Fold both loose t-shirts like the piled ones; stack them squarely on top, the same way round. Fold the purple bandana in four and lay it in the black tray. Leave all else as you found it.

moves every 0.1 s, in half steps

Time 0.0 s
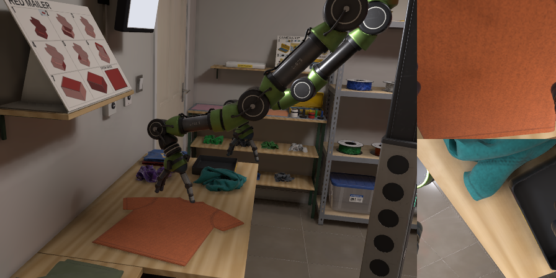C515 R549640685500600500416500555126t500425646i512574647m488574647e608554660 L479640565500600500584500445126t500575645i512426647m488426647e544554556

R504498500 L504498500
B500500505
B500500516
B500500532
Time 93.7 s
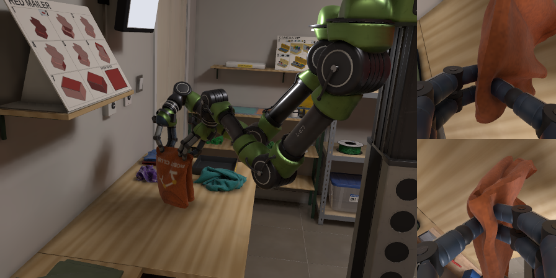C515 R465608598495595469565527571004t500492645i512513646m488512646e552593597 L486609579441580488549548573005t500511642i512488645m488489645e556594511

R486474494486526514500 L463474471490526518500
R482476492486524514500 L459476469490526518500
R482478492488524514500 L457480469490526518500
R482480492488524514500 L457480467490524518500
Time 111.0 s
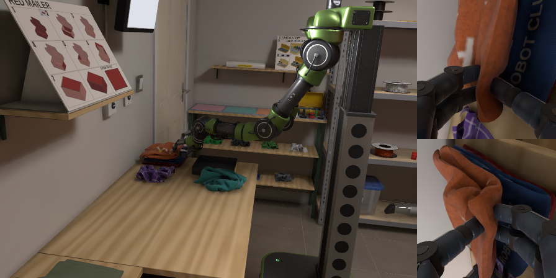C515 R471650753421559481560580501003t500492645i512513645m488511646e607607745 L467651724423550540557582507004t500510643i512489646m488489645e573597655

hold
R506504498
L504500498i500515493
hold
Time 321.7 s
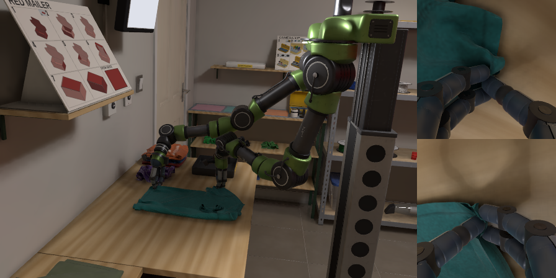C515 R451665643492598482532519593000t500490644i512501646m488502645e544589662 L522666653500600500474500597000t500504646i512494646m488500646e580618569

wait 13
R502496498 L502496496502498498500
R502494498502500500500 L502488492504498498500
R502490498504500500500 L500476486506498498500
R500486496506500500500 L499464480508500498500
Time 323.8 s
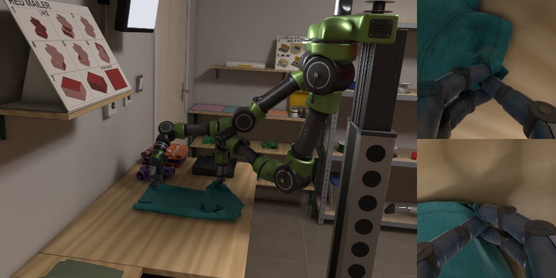C515 R451662642492599488532514594000t500490644i512501646m488502645e545590660 L521656648502600508473493596000t500504646i512494647m488500646e582619564

R500480486514502502500 L495452452512500498500
R500480484514504502500 L495456448512500498500
R500482482516504502500 L496462444512500498500
R501484480516504502500 L494466442512500498500i500519490
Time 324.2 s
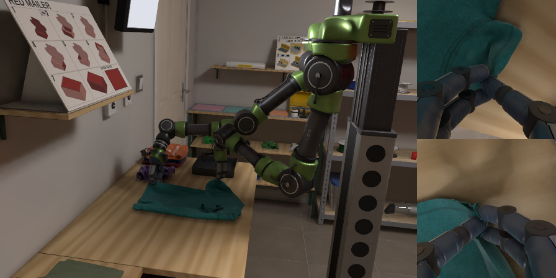C515 R450659639491599496533507594000t500490644i512501646m488502645e547593658 L520649640502599515473486595000t500504645i512493647m488500646e585620559

R499486478518504502500 L494472440512500498500
R499488476518504502500 L492476438514500498500
R499490476520504503500 L494480436514500496500
R499492474520504503500 L492482434514500496500
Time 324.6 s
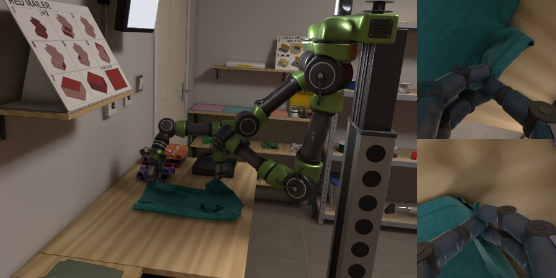C515 R450657636489599506535498594000t500490644i512501646m488502645e548593654 L519646630504597522473479594000t500503645i512493647m488500646e589621554

R499494474520504503500 L492486434514500498500
R499496474520504503500 L492490432514500498500
R499496476520506505500 L494498434514500498500
R499498474520506505500 L494504434514500498500
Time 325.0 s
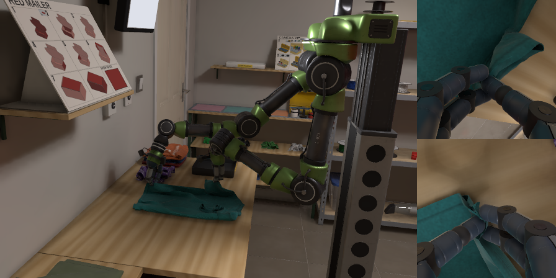C515 R449657633489598516537490592000t500490644i512501646m488502645e548593649 L517644621504596529473473592000t500503645i512493647m488500646e593622550

R499500476520506503500 L494512434514500498500
R499504474520504503500 L492518436514500498500
R499506476522504503500 L492524438514500498500
R499506476522504503500 L492526440514500496500
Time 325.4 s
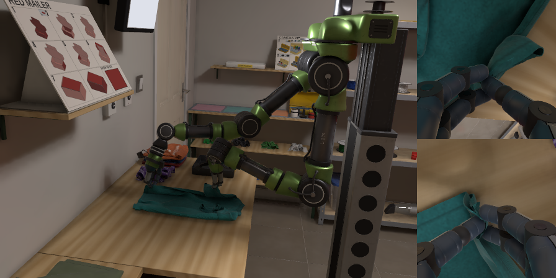C515 R448658629488595528540479589000t500490644i512501646m488502645e548592645 L516647610506593538472465590000t500503645i512493647m488500646e597622548

R499508480520506503500 L494530442514500496500
R500510482520504503500 L494534444512500498500
R500512484518504502500 L493536450512500498500
R502512486516502502500 L495534458
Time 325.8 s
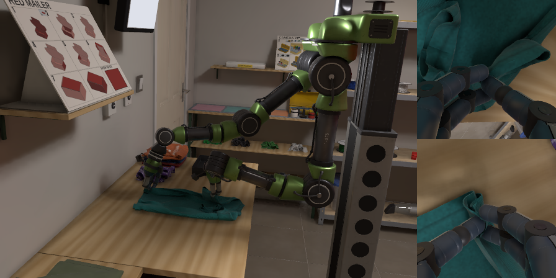C515 R448659626488591539543470585000t500490644i512501646m488502645e546589640 L514653601507589544472459587000t500503645i512493647m488500646e600622547

R502512490512502502500 L497530468506500498500
R502508494508502502500 L499522476504500500500
L500514486
R502502500
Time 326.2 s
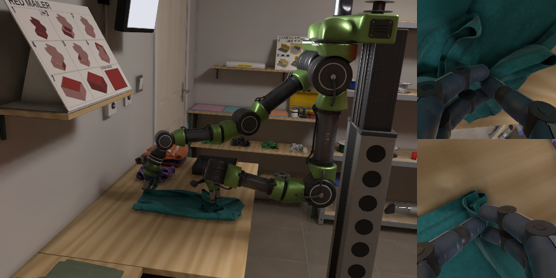C515 R448661625487589543544466583000t500490644i512501646m488502645e545588638 L514656597507588546472457586000t500503645i512493647m488500646e601622547

hold
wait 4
R502498504 L502498502
hold
R504498504
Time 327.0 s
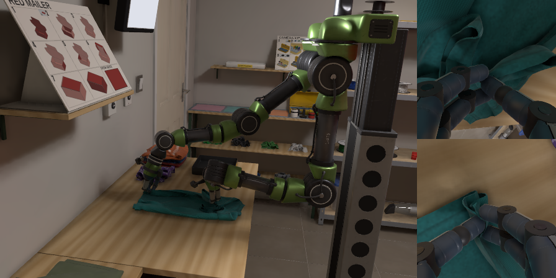C515 R448661625487589543544466583000t500490644i512501646m488502645e545587638 L514656597507588546472457586000t500503645i512493647m488500646e601622547

hold
hold
hold
hold
L502500498502500500500
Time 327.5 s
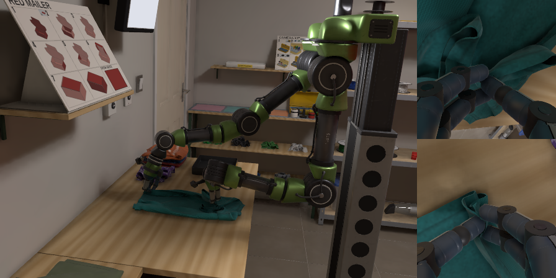C515 R448661625487589543544466583000t500490644i512501646m488502645e545588638 L514656597507588546472457586000t500503645i512493647m488500646e601622547

L502500496
R502500502 L502502490504500500500
L504502486506500500500
L505504480506500498500
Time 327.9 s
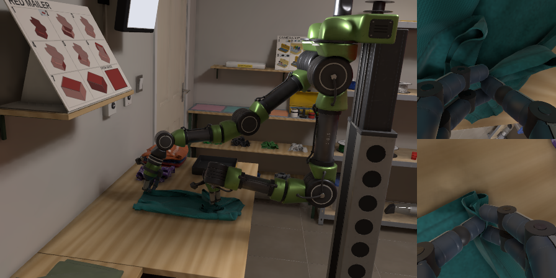C515 R448661626487589543544466583000t500490644i512501646m488502645e545588638 L514657596507587548472455585000t500503645i512493647m488500646e601622547

R502500500500502498500 L505504478508500498500
R502500500 L503504476
L505504478506500500500
R502500500 L502502482504500500500
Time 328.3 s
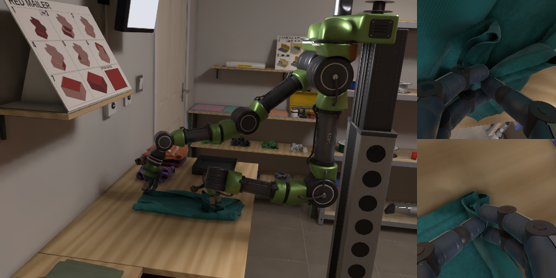C515 R448662625488590543544466583000t500490644i512501646m488502645e544586638 L514658592508585552471452583000t500503645i512493647m488500646e602622547

L502502488504500500500
L502500492
hold
hold
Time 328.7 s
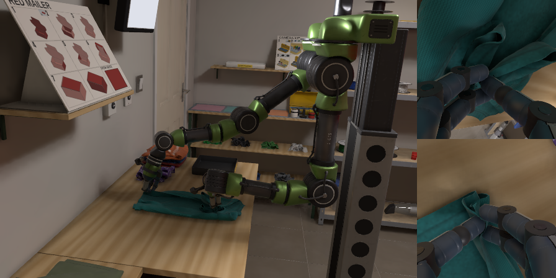C515 R448662625489590543544466583000t500490644i512501646m488502645e544586637 L515658591508585553471451582000t500503645i512493647m488500646e602622547

hold
hold
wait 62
L502498494
L502500486502500500500
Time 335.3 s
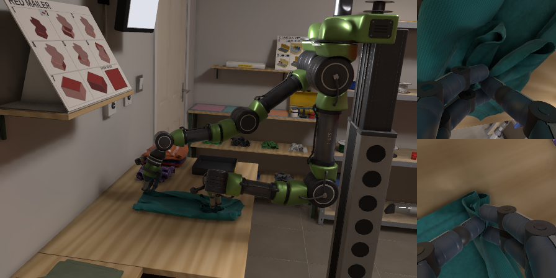C515 R448662625489590543544466583000t500490644i512501646m488502645e544586637 L515658591508585553471451583000t500503645i512493647m488500646e602622547

L503500478
L503500476
L502500482
L502498490500502500500
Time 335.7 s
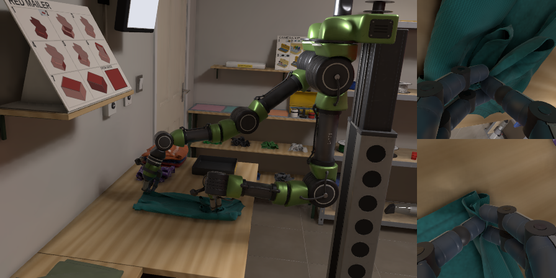C515 R448662625489590543544466583000t500490644i512501646m488502645e544586637 L515658587508584554471450582000t500503645i512493647m488500646e602622548

hold
L502498500
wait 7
Rt500518491i500485492m500488494 Lt500481489i500517491m500512493
Rt500508496i500497497m500499498 Lt500494495i500506495m500501497
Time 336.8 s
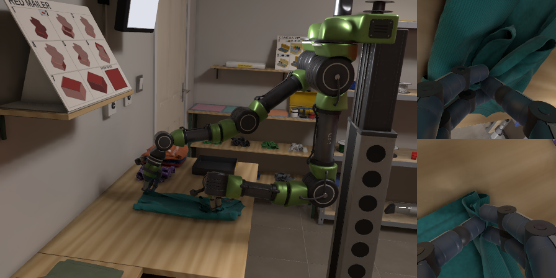C515 R448662625489590543544466583000t500490644i512502646m488502645e544586637 L515658587508584553472450582000t500503645i512493647m488500646e601622548

Rt500495501i500512500m500512501 Lt500511499i500493498m500486500
Rt500489501i500517500m500518501 Lt500517501i500488500
Rt500487502i500518500m500518501 Lt500519502i500486501m500486502
Rt500492501i500511501m500510501 Lt500510501i500491501m500489501
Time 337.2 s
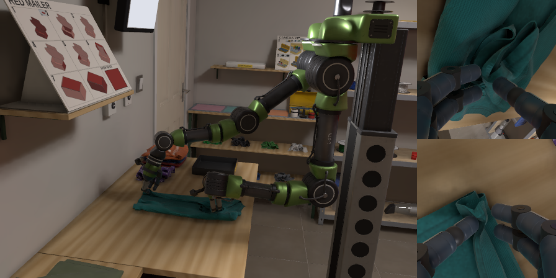C515 R448662625489590543544466583018t500481645i512516646m488517646e544586637 L515658587508584553472451582015t500518645i512484646m488487646e601622548

Ri500504501m500503501 Lm500493501
hold
hold
hold
R504498500498500500500 L502498498498500500500
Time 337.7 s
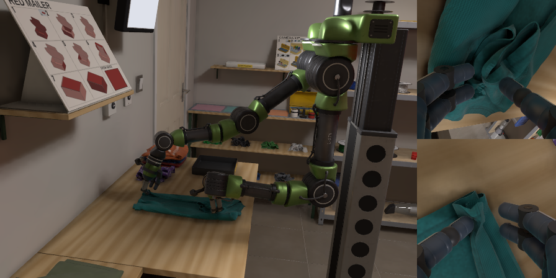C515 R448662625489590543544466583024t500479645i512520647m488520647e544586637 L515658587508584553472451582024t500521645i512480647m488481647e601622548

R504498494494500502500 L500498490494500500500
R502496488488502502500 L496496482488498502500
R502492484480504501500 L493490476480498503500
R500486484472506501500 L489482474472496503500
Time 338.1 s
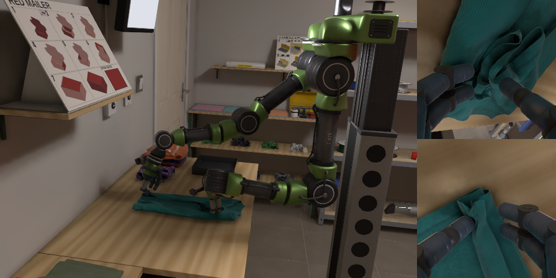C515 R448661623488592537546472584024t500478645i512520647m488520647e545587638 L514657584507588548472456585024t500521645i512480647m488481647e601622548

R500478486466510501500 L483470476466494503500i500501500
R500470492462514501500t500501500 L472462483464490501500
R498466498464520499500 L462458495464486499500
R500470502466524499500 L452460505466482499500
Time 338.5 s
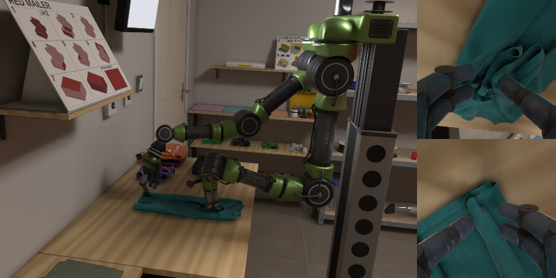C515 R448658621491598519553488584024t500479645i512520647m488520647e546590642 L509652581505595530467473590024t500521645i512480647m488481647e598622547

R498474504472524497500 L442464512468480499500
R496478506478524497500 L436470516474478499500
R496482506482522498500 L433474518478478499500
R496486506486522498500 L431480518482476500500
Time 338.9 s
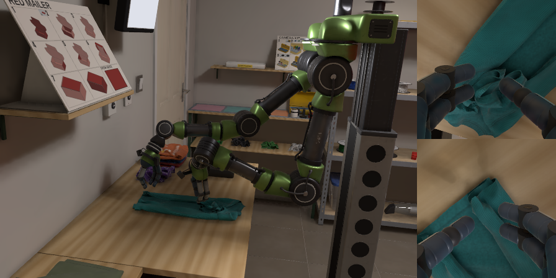C515 R447654622494599508563498578023t500479645i512520647m488520647e547591645 L499648583504599517456486589024t500521645i512480647m488481647e588621548

R496490508488520498500 L431484520484476502500
R496494508492520498500 L429490520486476502500
R496494506494520498500 L429494518488478502500
R498496506494520498500 L427498518488478500500
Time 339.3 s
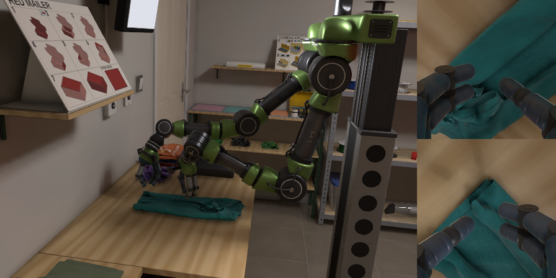C515 R446654623496600504571500570023t500479645i512520647m488520647e546591646 L488647585502600510445493584024t500521645i512480647m488481647e578620551

R498498504494520498500 L430500516490476500500
R498498504496520498500 L429500518490476502500
R496498504496520498500 L429500518492476502500
R498498504498520498500 L430502516492476502500
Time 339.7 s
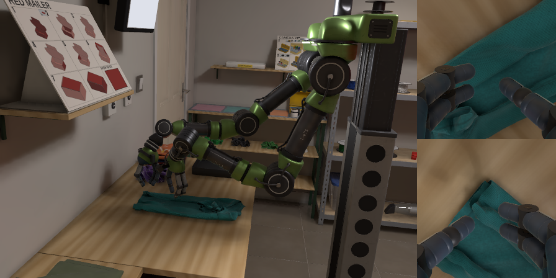C515 R445654623498600502578501562023t500479645i512520647m488520647e546590646 L476647588502600505435497576024t500521645i512480647m488481647e569617554

R498498504498518498500 L428502516494478502500
R498498504498518498500 L430504516494478502500
R498498504498518498500 L430504516496478502500
R498498504498516498500 L430504516496478502500
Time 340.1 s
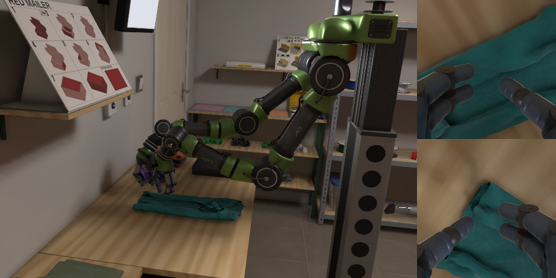C515 R444654624499600501584500554023t500479645i512520647m488520647e545590646 L464648590501600502426500567024t500521645i512480647m488481647e560613557

R498500504498516498500 L430506516496480502500
R500500502498514500500 L430508516498482502500
R500500502500514500500 L432510516498482502500
R500502502500514500500 L432514516500484502500
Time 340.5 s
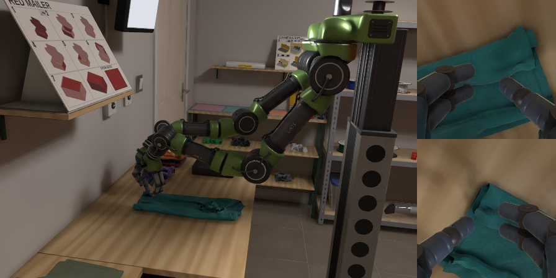C515 R444654624500600500588500547023t500479645i512520647m488520647e545589646 L453650593501600500420501559024t500521645i512480647m488481647e551608560

R500504502500512500500 L434520516500484502500
R500506502500512500500 L438526514500486502500
R500506502500510500500 L444526514500488502500
R500506502500508500500 L454524511
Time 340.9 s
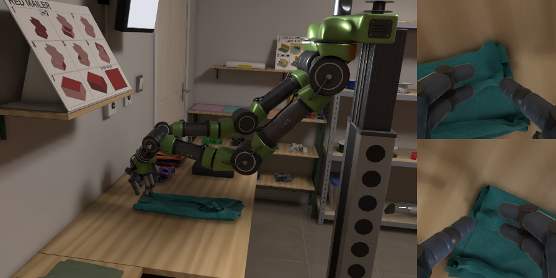C515 R443655624500600500591500541023t500479645i512520647m488520647e545589645 L443654595501600500415501553024t500521645i512481647m488481647e542602562

R502506502 L464520509500494502500
L476514505
R502500500500502500500
hold
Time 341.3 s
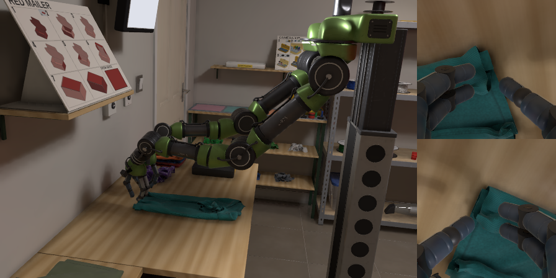C515 R443656624500600500592500540023t500479645i512520647m488520647e544589645 L438656596500600500414500552024t500521645i512481647m488481647e538598564

hold
hold
R500494498500500488500 L506494504498500486500
R498492496501500478500 L508490506495502476500
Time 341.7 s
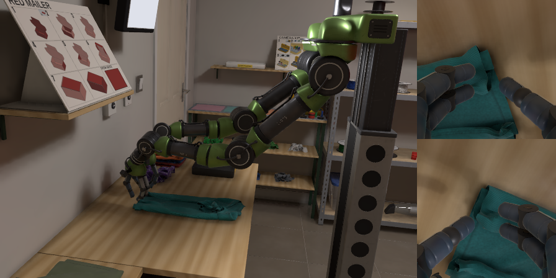C515 R443656624503600500592497540023t500479645i512520647m488520647e543587645 L439656596503600500414503552024t500521645i512481647m488481647e537597564

R500490496501500478500 L508488506495502476500
R502492498
hold
hold
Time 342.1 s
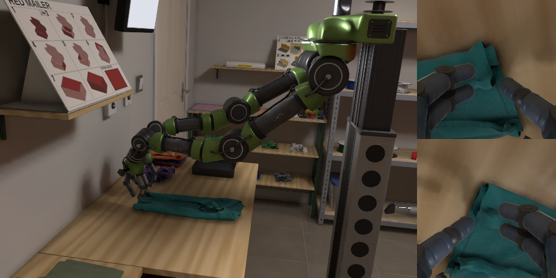C515 R442655624511599500591490539023t500479645i512520647m488520647e536577644 L439655596512599498415511552024t500521645i512481647m488481647e532592566

hold
hold
L502500500
R504508500e496504500 L502510500e494504500
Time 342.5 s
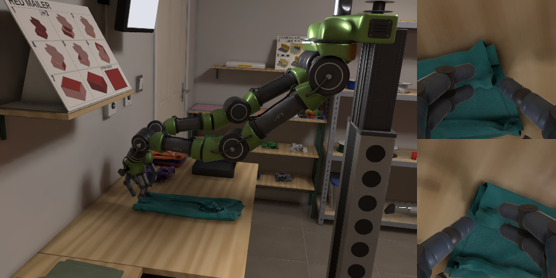C515 R442655624511599500591490539023t500479645i512520647m488520647e536576644 L440655596512599498415511552024t500521645i512481647m488481647e532592566

R506524500e496520500 L502524500e494520500
R506540500e496536500 L502540500e494536500
R506548502e496546500 L502548500e494546500
R504544502e496542500 L502546500e494544500
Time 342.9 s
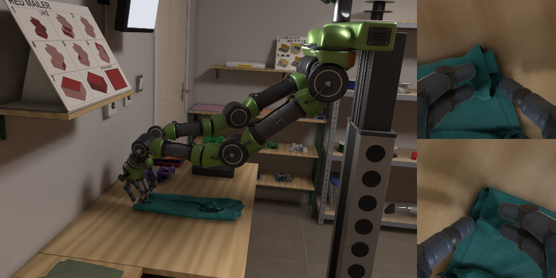C515 R443662624511599500591490539023t500479645i512520647m488520647e536582644 L439662596512599498415511552024t500521645i512481647m488481647e531597566

R504530502e496526500 L502530500e496530500
hold
hold
hold
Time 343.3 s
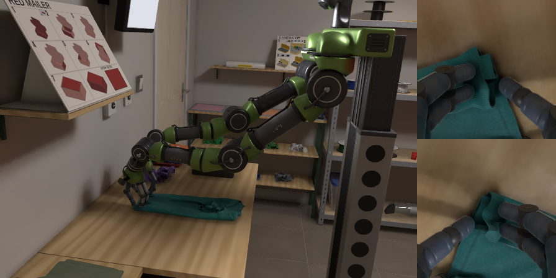C515 R442665624511599500591490539023t500479645i512520647m488520647e536586644 L439665596512599498415511552024t500521645i512480647m488481647e532601566

R506498500
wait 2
R504498500 L504500500
R506502500 L504502500
R506504500 L504506500
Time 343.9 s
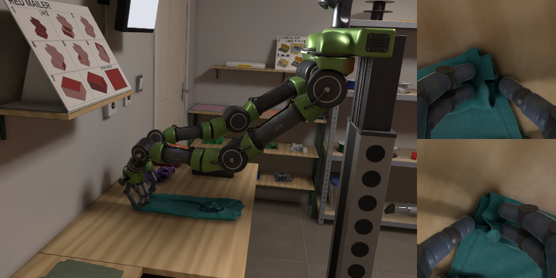C515 R442665624511599500591490539023t500479645i512520647m488520647e536586644 L440665596512599498415511552024t500521645i512480647m488481647e532601566

R506506500 L504508500
R506506500 L504508500
R506508502 L504508500
R506508502m500500499 L504508500m500499500
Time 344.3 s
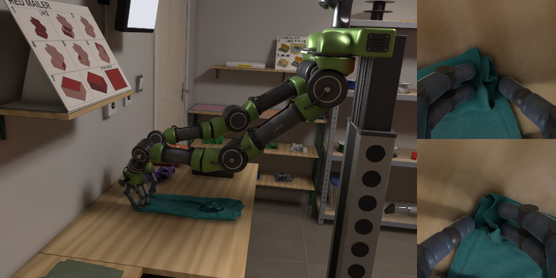C515 R443666624511599500591490539023t500479645i512520647m488520647e535585644 L440666596512599498415511552023t500521645i512480647m488481647e531601566

R506508502 Lt500500501i500499500
hold
Rt500499500i500500499
Rt500499501
Rt500498501m500499501 L506508498t500501501
Rm500501501 Lt500502501
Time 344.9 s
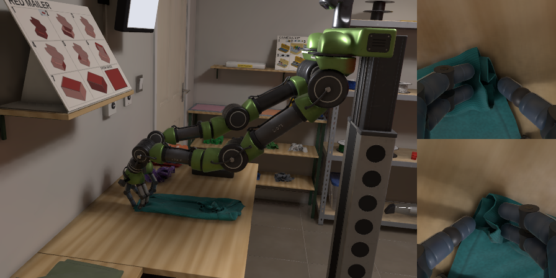C515 R442666624511599500591490540023t500480645i512520646m488521646e535584644 L439666597511599498415511552023t500520645i512480647m488480646e531601566

Rt500502500i500498500m500498500
Rt500505499i500496499m500496499 Li500501500
Rt500508497i500493498m500493498 Lt500495500i500505500m500505500
Rt500515494i500488496m500488496
Rt500518492i500485495m500485495 Lt500495500i500505500m500505500
